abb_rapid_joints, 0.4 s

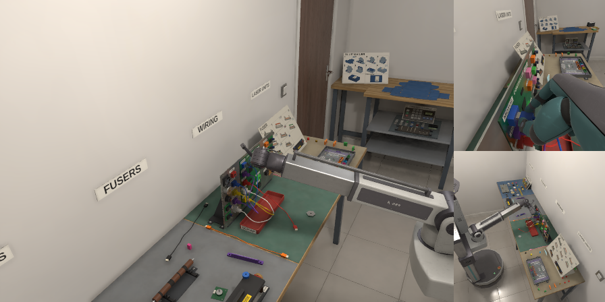R joints -3 103 247 -50 -82 125, 858 -111 1122, 64 -22 -74, -33 -94 -1, 0, tips 17 38 122, 16 63 122, 7 32 70, -8 29 64, -17 31 56. Torso joints 601. Base. Camera 409 1231 1964, 34 -81 -47, -93 -35 -6
MoveAbsJ [-3.3,102.6,246.6,-49.9,-82.4,125.4], vmax, fine, tool0;
g_MoveTo 0.0;
Set_thumb [16.9,37.7,121.7];
Set_index [15.6,63.0,122.3];
Set_middle [6.9,32.4,70.0];
Set_ring [-7.9,29.1,64.0];
Set_little [-17.1,31.3,56.4];
Set_torso [601.4];
Set_base [0.0,0.0,0.0];

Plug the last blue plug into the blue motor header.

MoveAbsJ [-3.4,102.0,236.7,-51.4,-79.6,128.0], vmax, fine, tool0;
Set_thumb [20.6,57.4,112.8];
Set_index [18.6,43.6,116.3];
Set_middle [6.8,32.2,70.7];
Set_ring [-8.2,29.1,62.8];
Set_little [-16.8,31.6,56.8];
